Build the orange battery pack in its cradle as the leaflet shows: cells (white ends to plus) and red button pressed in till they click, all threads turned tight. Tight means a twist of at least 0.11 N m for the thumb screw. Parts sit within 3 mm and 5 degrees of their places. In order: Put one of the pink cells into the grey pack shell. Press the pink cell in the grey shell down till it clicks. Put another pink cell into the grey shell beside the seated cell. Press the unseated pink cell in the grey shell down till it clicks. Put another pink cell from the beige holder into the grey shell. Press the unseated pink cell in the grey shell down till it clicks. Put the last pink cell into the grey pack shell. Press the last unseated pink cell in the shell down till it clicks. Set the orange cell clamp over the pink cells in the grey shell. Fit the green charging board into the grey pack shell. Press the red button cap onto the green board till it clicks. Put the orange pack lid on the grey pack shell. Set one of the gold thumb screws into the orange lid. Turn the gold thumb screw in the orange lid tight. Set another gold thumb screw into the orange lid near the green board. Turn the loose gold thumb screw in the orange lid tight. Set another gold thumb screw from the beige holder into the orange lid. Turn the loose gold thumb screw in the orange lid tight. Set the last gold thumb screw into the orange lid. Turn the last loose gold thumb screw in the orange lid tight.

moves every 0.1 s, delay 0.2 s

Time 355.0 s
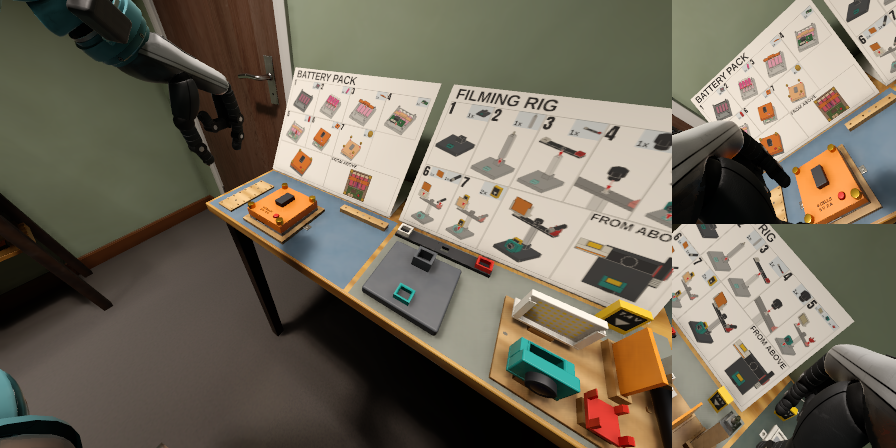C541 R606533269500600500540500592016t515525625i515569626m506543574e626527194 L455534335501600501458501409024t515481624i515426625m507457574e384523296 E524541

L500500500500500500500
hold
hold
hold
hold
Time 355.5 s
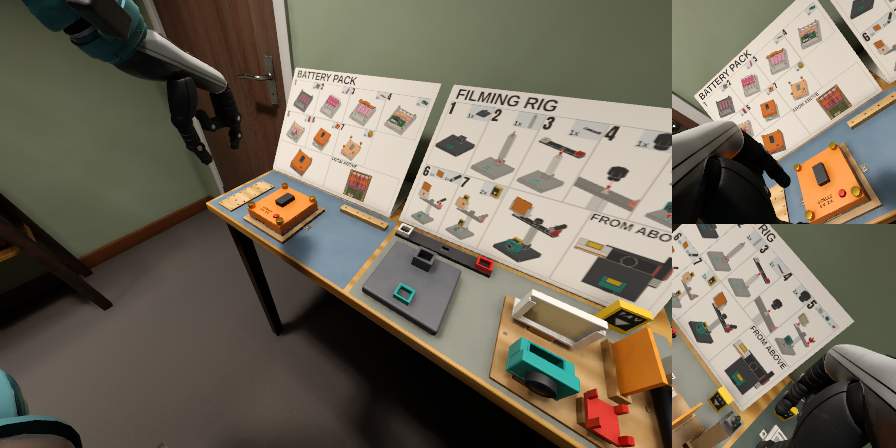C541 R606533269500600500540500592016t515525625i515569626m506543574e626527194 L455533334500600500460500408024t515481624i515426625m507457574e384522296 E524541

hold
hold
hold
hold
hold
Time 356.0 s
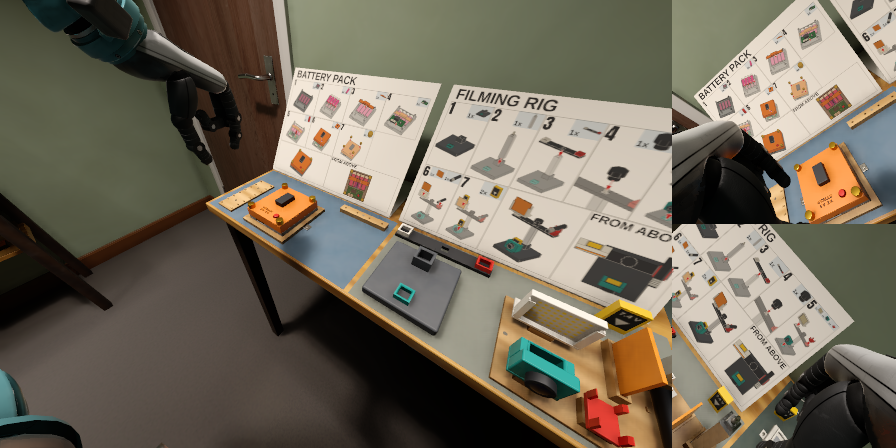C541 R606533269500600500540500592016t515525625i515569626m506543574e626527194 L455533334500600500460500408024t515481624i515426625m507457574e384522296 E524541

hold
hold
hold
hold
hold
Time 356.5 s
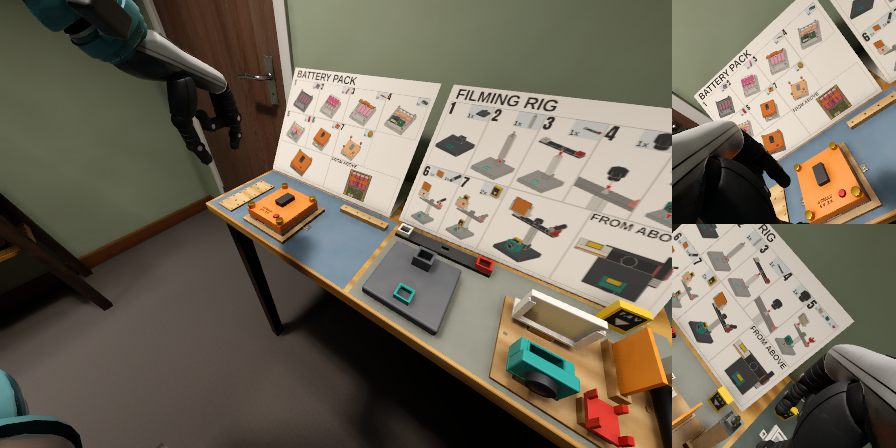C541 R606533269500600500540500592016t515525625i515569626m506543574e626527194 L455533334500600500460500408024t515481624i515426625m507457574e384522296 E524541

done
